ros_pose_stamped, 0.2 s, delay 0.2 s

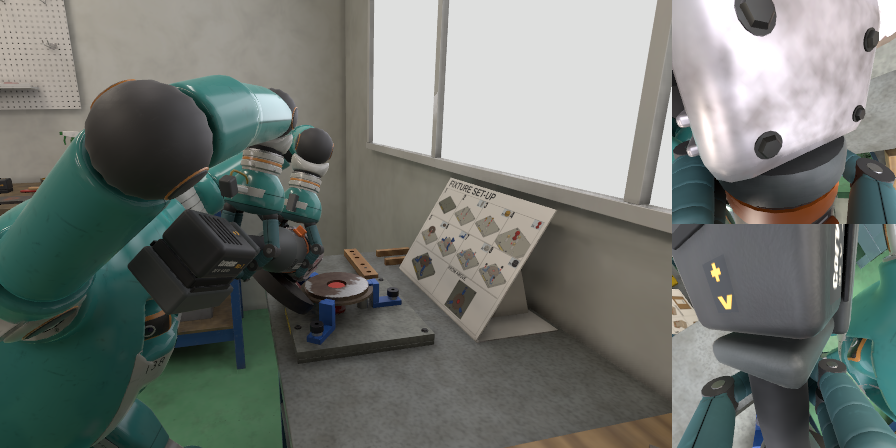R 326 -118 230, -21 -25 -95, -95 29 13, 0, tips 0 -10 143, 12 -5 142, -12 -3 144. L 363 47 174, -24 -33 -91, 94 -31 -13, 50, tips 0 34 144, 12 -36 145, -12 -28 147. Base. Camera 493 -692 455, -4 96 -26, 100 4 -1
right_pose: {position: {x: 0.3262, y: -0.1176, z: 0.2300}, orientation: {x: 0.593, y: -0.788, z: 0.037, w: 0.161}}
right_gripper: {position: 0.0000}
right_thumb: {thumb_x: 0.0000, thumb_y: -0.0104, thumb_z: 0.1431}
right_index: {index_x: 0.0115, index_y: -0.0045, index_z: 0.1417}
right_middle: {middle_x: -0.0115, middle_y: -0.0031, middle_z: 0.1441}
left_pose: {position: {x: 0.3632, y: 0.0467, z: 0.1740}, orientation: {x: 0.786, y: 0.583, z: -0.197, w: 0.061}}
left_gripper: {position: 0.0497}
left_thumb: {thumb_x: 0.0000, thumb_y: 0.0345, thumb_z: 0.1441}
left_index: {index_x: 0.0115, index_y: -0.0363, index_z: 0.1452}
left_middle: {middle_x: -0.0115, middle_y: -0.0284, middle_z: 0.1469}
base: {forward: 0.0000, left: 0.0000, turn_left: 0.000}

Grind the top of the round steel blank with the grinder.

right_pose: {position: {x: 0.3337, y: -0.1128, z: 0.2340}, orientation: {x: 0.592, y: -0.790, z: 0.038, w: 0.157}}
right_thumb: {thumb_x: 0.0000, thumb_y: 0.0084, thumb_z: 0.1337}
right_index: {index_x: 0.0115, index_y: -0.0125, index_z: 0.1374}
right_middle: {middle_x: -0.0115, middle_y: -0.0175, middle_z: 0.1364}
left_pose: {position: {x: 0.3726, y: 0.0525, z: 0.1802}, orientation: {x: 0.781, y: 0.589, z: -0.199, w: 0.056}}
left_gripper: {position: 0.0348}
left_thumb: {thumb_x: 0.0000, thumb_y: 0.0119, thumb_z: 0.1386}
left_index: {index_x: 0.0115, index_y: -0.0253, index_z: 0.1442}
left_middle: {middle_x: -0.0115, middle_y: 0.0002, middle_z: 0.1380}
base: {forward: 0.0002, left: 0.0001, turn_left: 0.000}
